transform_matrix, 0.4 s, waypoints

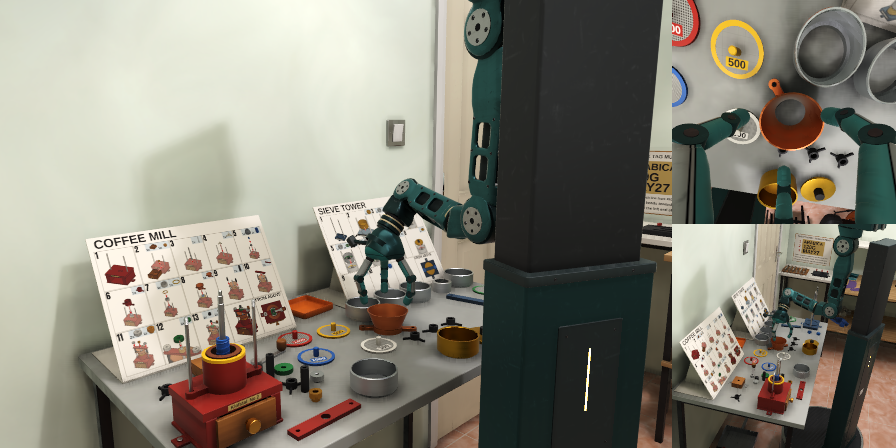R 340 114 92, 0 0 -100, 14 -99 0, 95, tips 0 -53 153, 49 28 153, -50 29 153. Base. Camera -766 576 481, 94 -29 -18, -30 -95 -2
matrix: 0.990 0.144 0.000 0.340 0.144 -0.990 -0.001 0.114 0.000 0.001 -1.000 0.092; gripper: 0.095; thumb: 0.000 -0.053 0.153; index: 0.049 0.028 0.153; middle: -0.050 0.029 0.153
base: 0.000 0.000 0.000

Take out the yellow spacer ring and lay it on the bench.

matrix: 0.931 0.364 -0.002 0.291 0.364 -0.931 -0.001 0.183 -0.002 0.001 -1.000 0.128; gripper: 0.075; thumb: 0.000 -0.047 0.153; index: 0.039 0.022 0.153; middle: -0.037 0.021 0.153
